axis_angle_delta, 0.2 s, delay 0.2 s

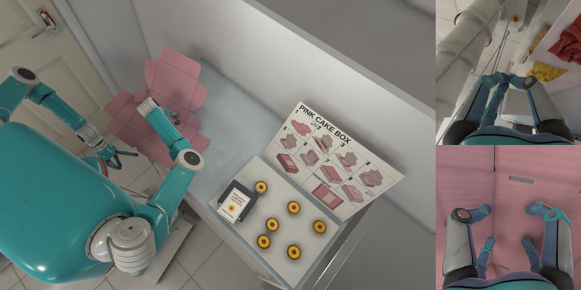R 494 43 875, 33 4 -94, -75 62 -24, 69, tips 0 -42 123, 42 0 123, 0 41 123, -42 0 123. L 208 127 799, -12 -50 -86, 62 63 -46, 1, tips 0 7 123, 9 0 124, 0 -8 123, -100 0 105. Base. Camera 115 -464 1886, 36 22 -91, 53 -85 0

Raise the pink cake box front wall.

right position: 0.0 -0.1 -0.8; rotation: -0.13 -0.95 -0.29 0.5; gripper: 7.1; thumb: 0.0 0.0 0.0; index: 0.0 0.0 0.1; middle: 0.0 0.1 0.1; ring: 0.0 0.0 0.0
left position: 2.1 -0.1 0.2; rotation: -0.84 -0.24 0.48 0.1; gripper: 0.0; thumb: 0.0 0.0 0.0; index: -0.2 0.0 -0.1; middle: 0.0 0.1 0.0; ring: 0.0 0.0 0.0
base: 0.0 0.0 0.0
